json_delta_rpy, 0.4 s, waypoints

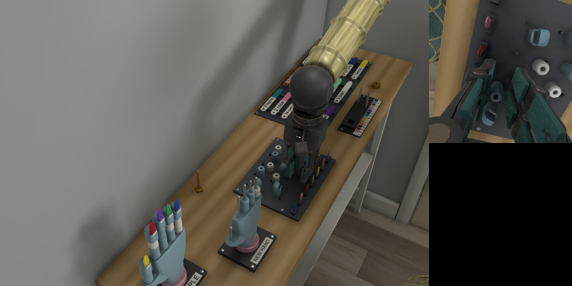R 510 155 40, -1 1 -100, 97 23 -1, 25. Camera 106 793 791, 55 -50 -67, -70 -72 -3

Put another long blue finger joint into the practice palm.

{"arm": {"position": {"x": 0.2, "y": -0.1, "z": -6.2}, "rotation": {"roll": 0.1, "pitch": 0.0, "yaw": 0.0}}}
